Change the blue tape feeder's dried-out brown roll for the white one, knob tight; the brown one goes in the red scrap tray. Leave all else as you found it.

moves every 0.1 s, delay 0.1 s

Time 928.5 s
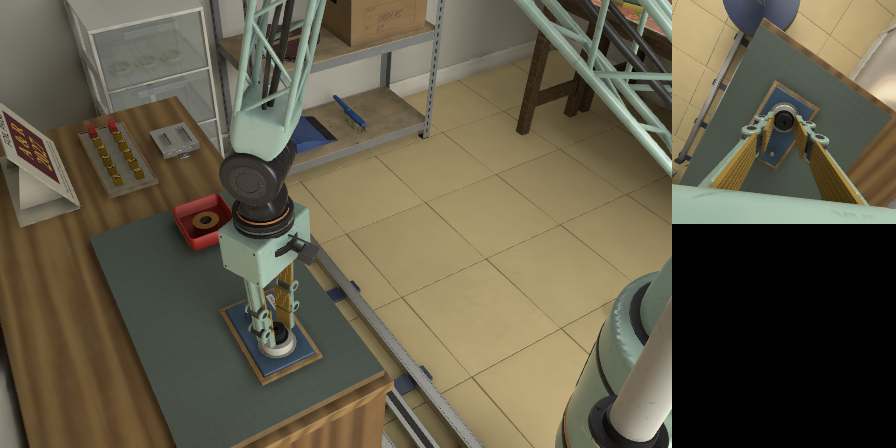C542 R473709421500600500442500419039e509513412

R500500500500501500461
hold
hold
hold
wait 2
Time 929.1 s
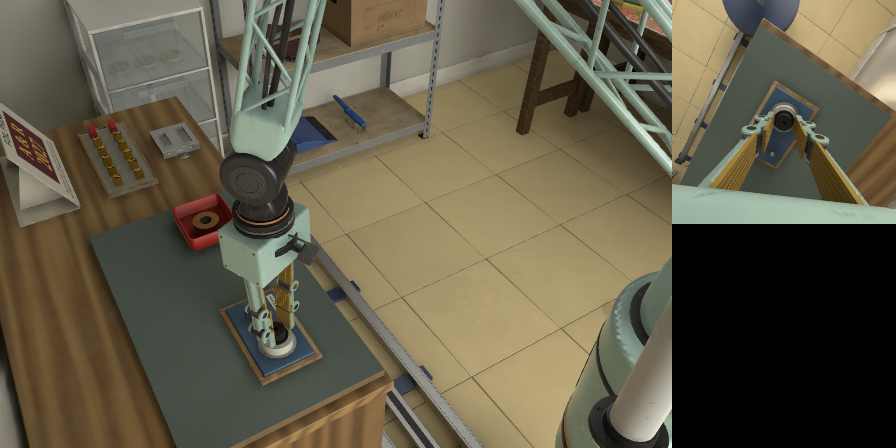C542 R473709421500600500441500419039e509513412

hold
hold
hold
hold
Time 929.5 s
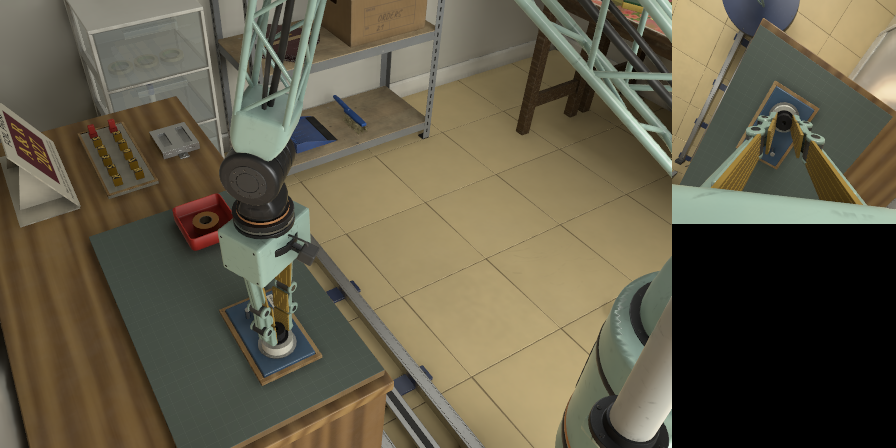C542 R473709421500600500441500419029e509513412

hold
R500500500500512500500
R500500500500528500500
R500500500500537500500
R500500500500540500500
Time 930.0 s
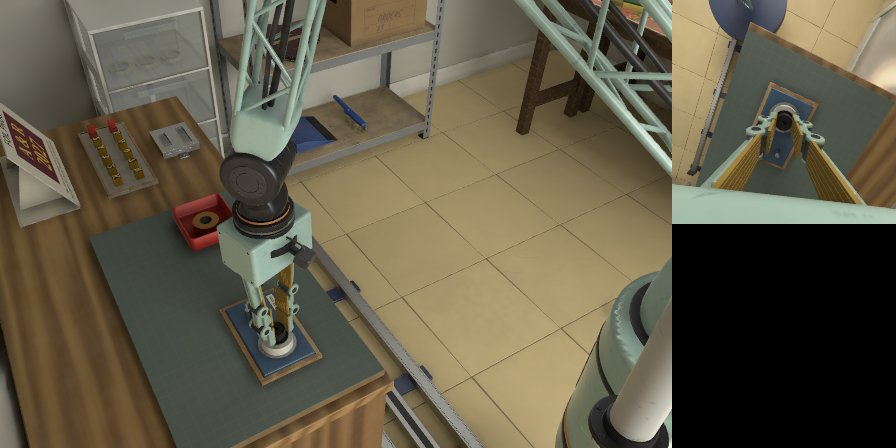C542 R473709421500600500426500433029e509513412

R500500500500540500500
R500500500500539500500
R500500500500539500500
R500500500500540500500
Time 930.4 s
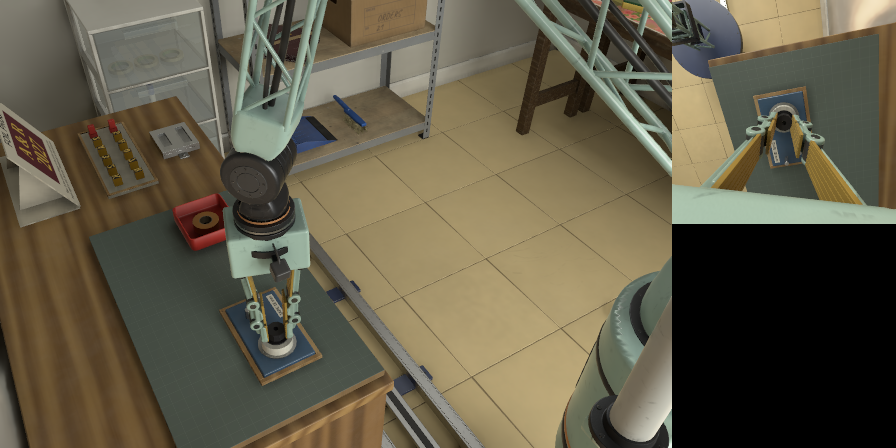C542 R473709421500600500401500487029e510513413

R500500500500540500500
R500500500500539500500
R500500500500539500500
R500500500500540500500
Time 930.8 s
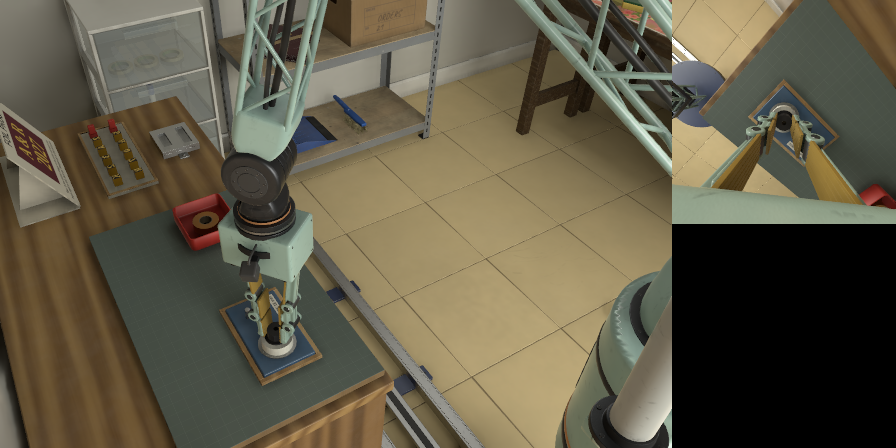C542 R473709421500600500411500546029e510513413

R500500500500540500500
R500500500500540500500
R500500500500540499500
R500500500500540500500
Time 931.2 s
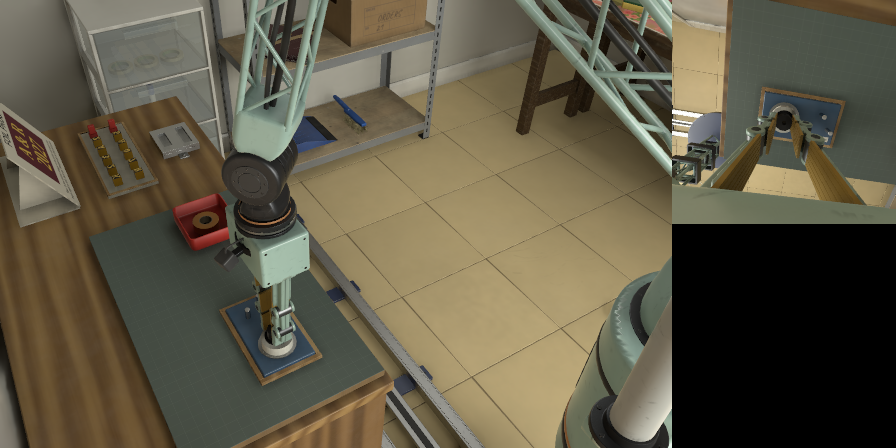C542 R473709421500600500454500589029e510513412

R500500500500540500500
R500500500500540500500
R500500500500539500500
R500500500500540500500
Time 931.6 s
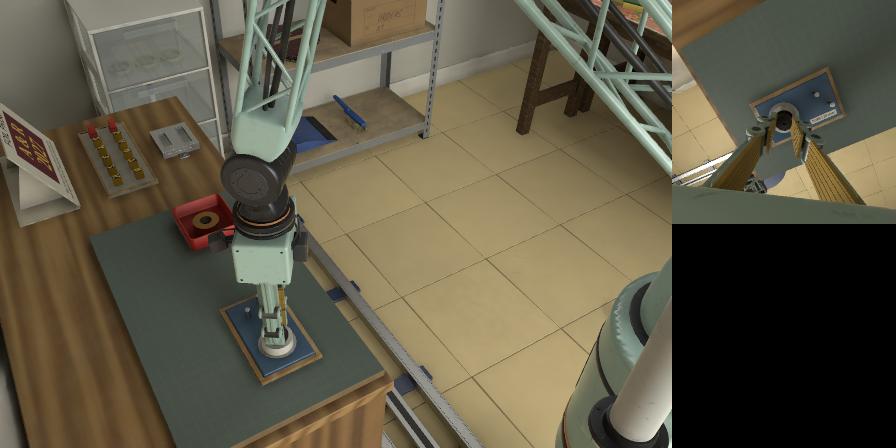C542 R473709421500600500513500599029e510513412

R500500500500540500500
R500500500500540500500
R500500500500539500500
R500500501500540500500
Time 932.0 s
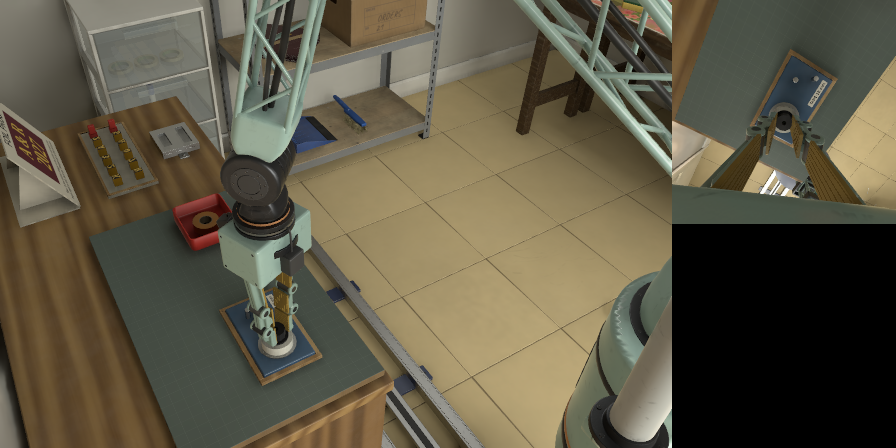C542 R473709421500600500568500573029e509513412

R500500500500540500500
R500500500500540500500
R500500500500540500500
R500500500500539500500
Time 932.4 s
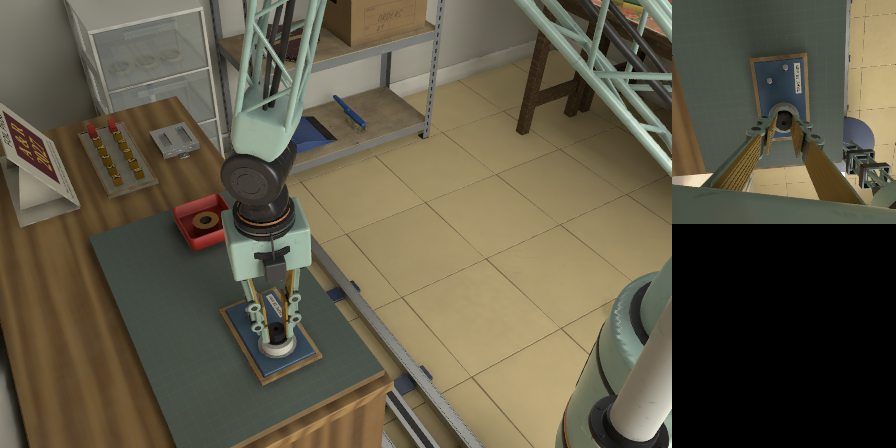C542 R473709421500600500598500521029e509513412

R500500500500540500500
R500500500500540500500
R500500500499540500500
R500500500500532500500
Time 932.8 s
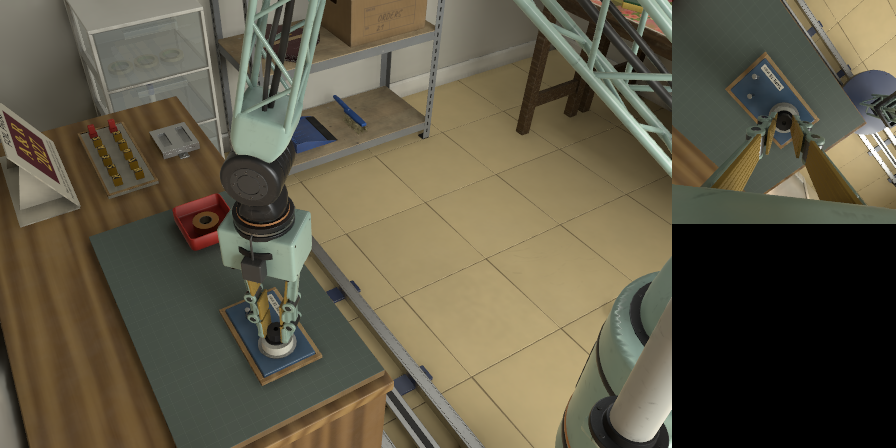C542 R473709421500600500593500463029e509513412

R500500500500517500500
R500500500500506500500
hold
hold
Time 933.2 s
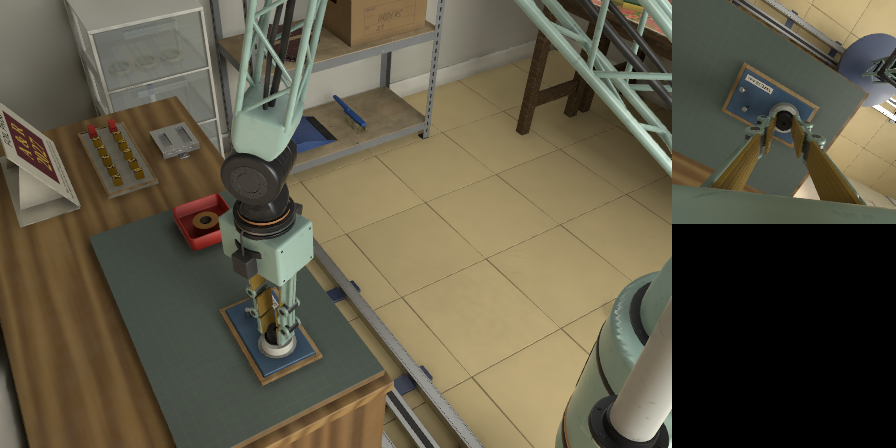C542 R473709421500600500579500439031e509513413

R500500500500501500521
hold
hold
hold
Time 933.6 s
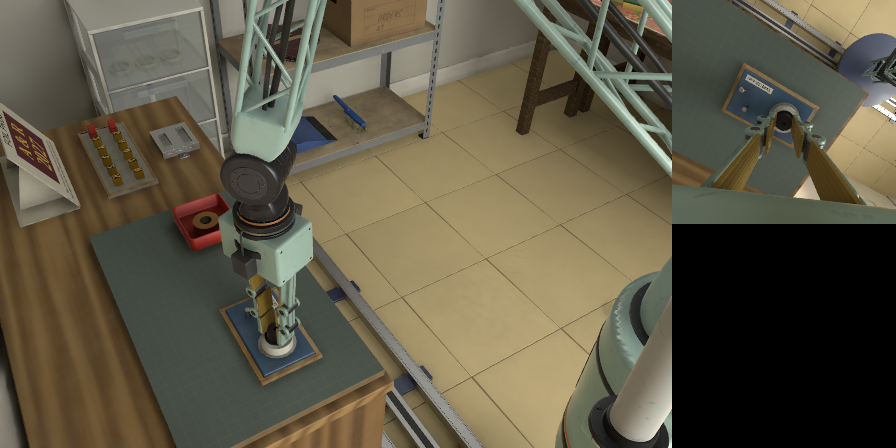C542 R473709421500600500579500438033e509513412

hold
hold
R500496500
R500489500
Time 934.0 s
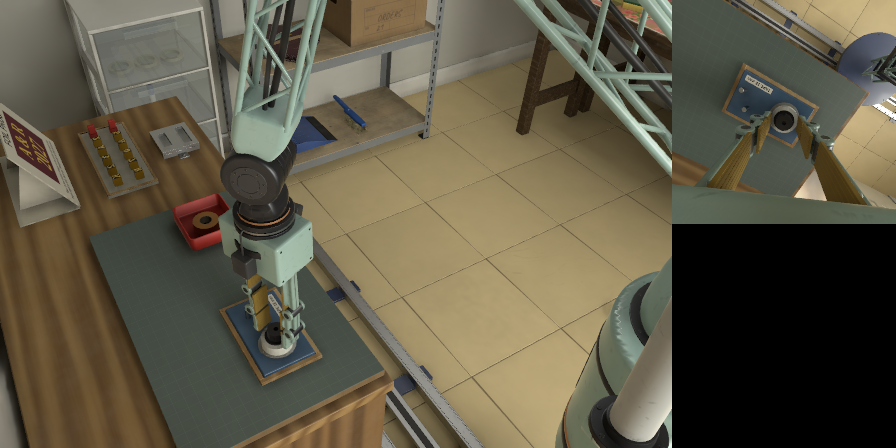C542 R473709421500600500578500438052e509513412

R500478500
R500467500
R500463500
R501466500
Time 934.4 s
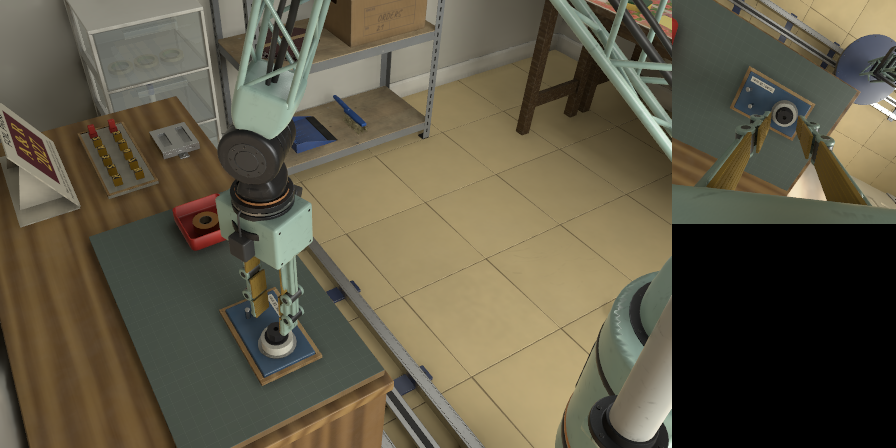C542 R473698421500600500578500438052e516506411

R500475500
R499483500
R499489500
R500493500
